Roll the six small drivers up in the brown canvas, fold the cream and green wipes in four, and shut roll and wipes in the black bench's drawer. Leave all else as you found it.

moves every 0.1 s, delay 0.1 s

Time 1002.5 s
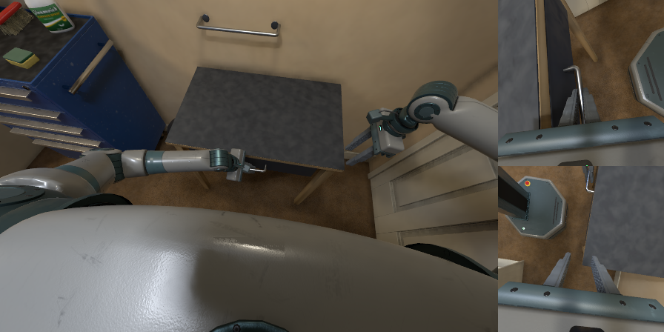C565 R586647326482598502515501599049e657580264 L504707339547585523484533407012e392627307

hold
hold
hold
hold
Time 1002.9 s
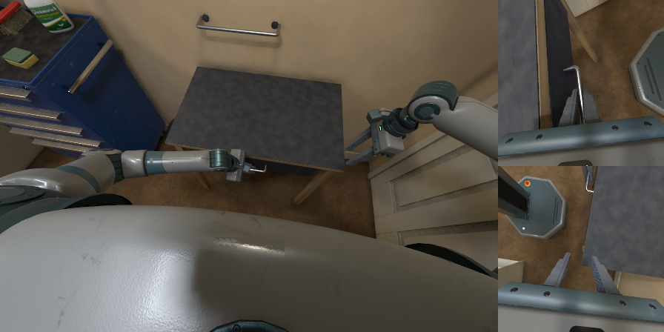C565 R586647326482598502515501599049e657580263 L504707339547585523484533407012e392627306

hold
L499499501
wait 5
L499499501500500500515
L499499501500500500513
L499499500
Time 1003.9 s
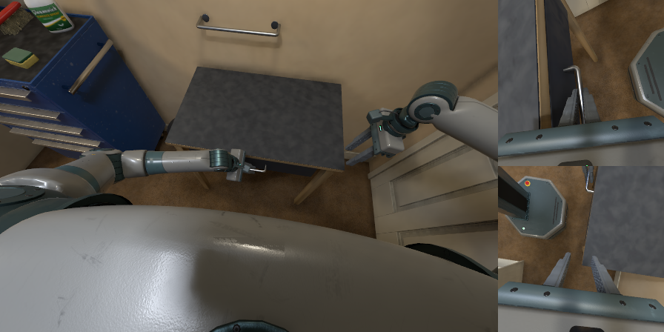C565 R586647326482598502515501599049e657580264 L504707339547585523485533407026e392627307

hold
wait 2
L498496498
L494489497
L489480494
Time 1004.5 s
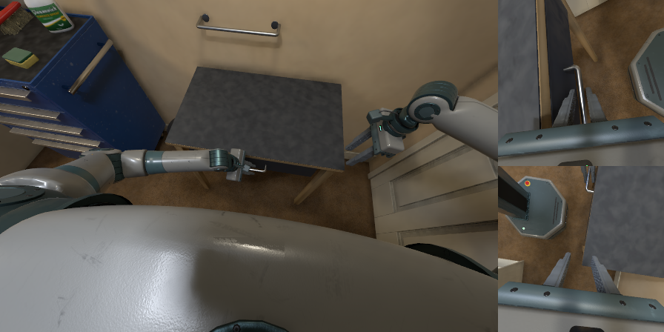C565 R586647326482598502515501599049e657580263 L504707339547585523484533407025e391627306

L483472492
L479467489498500500504
L476465487496500501500
L475465486494500501503
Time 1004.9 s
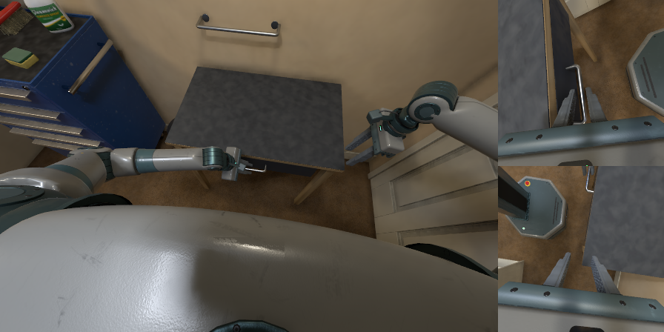C565 R586647326482598502515501599049e658580263 L499699336547585522485533407029e386623306

L474466485493499502500
L473466486493499502503
L473466487493499502500
L470468489493500503503
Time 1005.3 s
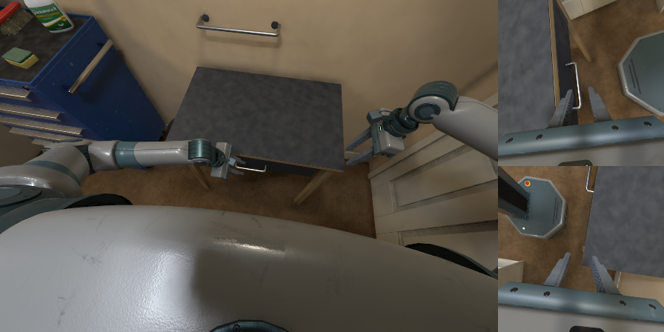C565 R587647326482598502515501599049e658580263 L490686331545588516485525404035e375613307

L468470492494500504500
L465472495494500505500
L464473497494500505500
L463473499494499506505
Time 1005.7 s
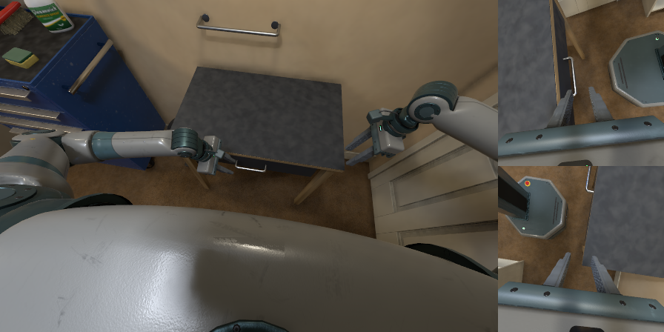C565 R587647326482598502515501599049e658580263 L480677329542590511485519403038e369605308

L462474499494499506500
L462474500494499506503
L462474500494500507500
L462474500494500507500
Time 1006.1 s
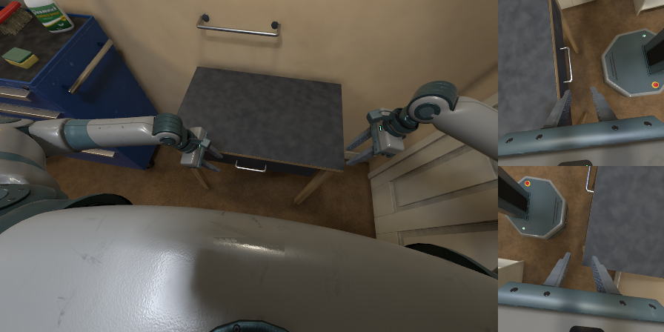C565 R587647326482598502515501599049e658580263 L466667329535594504485510402046e360592307

L462474499494500507500
L466476499495500506504
L472481499496500504500
L481487499497500503500
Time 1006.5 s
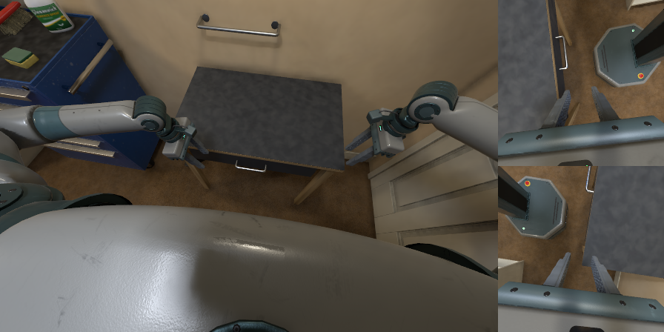C565 R587647326482598502515501599049e658580263 L455660329528596499484503401050e356584305

hold
hold
hold
hold
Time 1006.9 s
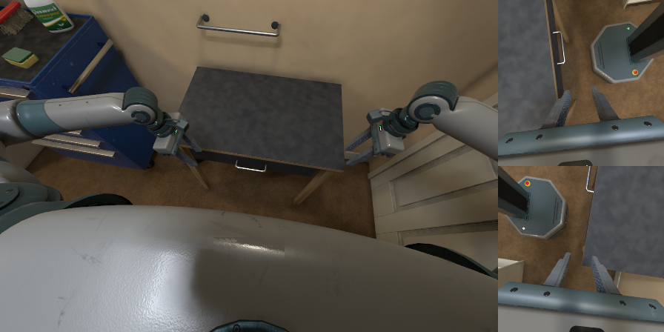C565 R587647326482598502515501599049e658580263 L451657329526596496484500401050e354581304

hold
hold
hold
hold
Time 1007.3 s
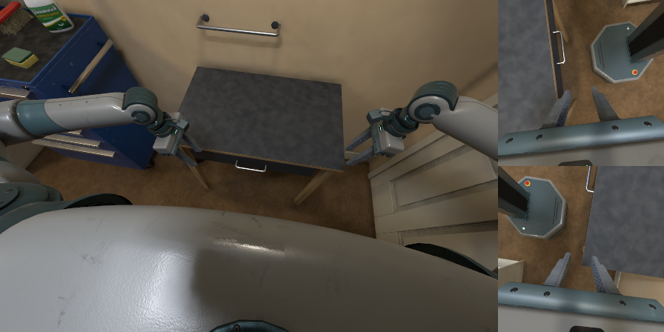C565 R587647326482598502515501599049e658580263 L451657329526597496484500401050e354581304

hold
hold
hold
hold
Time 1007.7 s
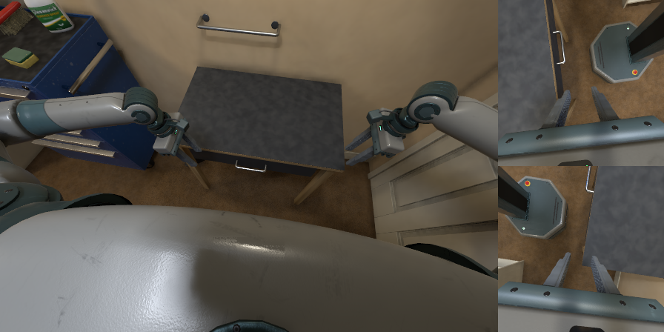C565 R587647326482598502515501599049e658580263 L451657329526597496484500401050e354581304

done
